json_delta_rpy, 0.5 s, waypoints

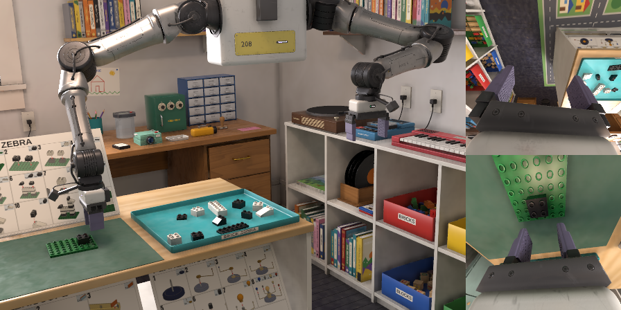R 257 -599 841, 0 -1 -100, -99 -16 0, 46. L 393 191 1039, 0 0 -100, 0 -100 0, 94. Base. Camera 1779 -664 1379, -93 29 -24, 31 95 -4

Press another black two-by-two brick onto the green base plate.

{"right": {"position": {"x": -44.7, "y": 194.4, "z": 10.9}, "rotation": {"roll": 0.2, "pitch": 0.2, "yaw": 11.5}}, "left": {"position": {"x": 0.0, "y": 0.3, "z": 0.1}}}
